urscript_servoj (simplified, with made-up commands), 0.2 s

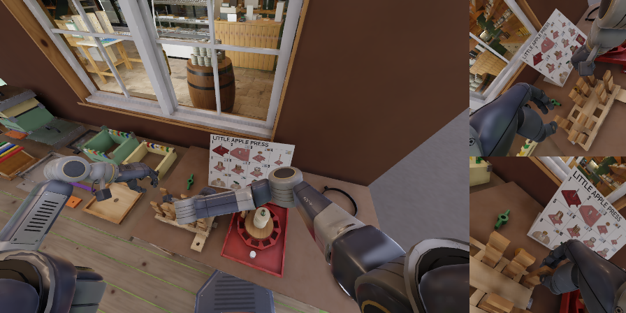R joints -17 58 -96 71 28 -91 116, 407 115 131, -1 0 -100, 95 -32 -1, 5, tips 15 36 124, 24 55 126, 6 57 126, -10 40 60, -21 40 54. L joints 90 60 -83 103 84 -72 -38, 418 320 272, -1 0 -100, -71 71 0, 21, tips 15 -28 124, 24 -65 125, 6 -65 125, -10 -41 66, -21 -39 59. Torso joints 722. Base. Camera 111 1 800, 65 -2 -76, -2 -100 0
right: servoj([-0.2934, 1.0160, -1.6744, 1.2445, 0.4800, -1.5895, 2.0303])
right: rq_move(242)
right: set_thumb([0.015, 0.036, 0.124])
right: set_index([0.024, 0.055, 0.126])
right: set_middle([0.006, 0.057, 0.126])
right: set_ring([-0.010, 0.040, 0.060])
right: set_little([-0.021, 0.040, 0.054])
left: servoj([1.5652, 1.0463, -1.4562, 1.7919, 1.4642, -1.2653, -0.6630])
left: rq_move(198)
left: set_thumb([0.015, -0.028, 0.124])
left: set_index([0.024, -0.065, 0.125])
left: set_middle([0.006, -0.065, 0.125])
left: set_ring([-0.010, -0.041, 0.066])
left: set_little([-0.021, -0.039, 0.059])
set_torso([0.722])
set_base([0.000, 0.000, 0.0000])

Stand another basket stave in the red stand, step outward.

right: servoj([-0.2871, 1.0373, -1.6754, 1.2700, 0.4981, -1.6088, 2.0314])
right: rq_move(255)
right: set_thumb([0.017, 0.055, 0.118])
right: set_index([0.022, 0.044, 0.122])
right: set_middle([0.005, 0.048, 0.122])
right: set_ring([-0.010, 0.041, 0.058])
right: set_little([-0.021, 0.040, 0.052])
left: rq_move(197)
left: set_index([0.024, -0.066, 0.125])
left: set_ring([-0.010, -0.040, 0.065])
left: set_little([-0.021, -0.039, 0.060])
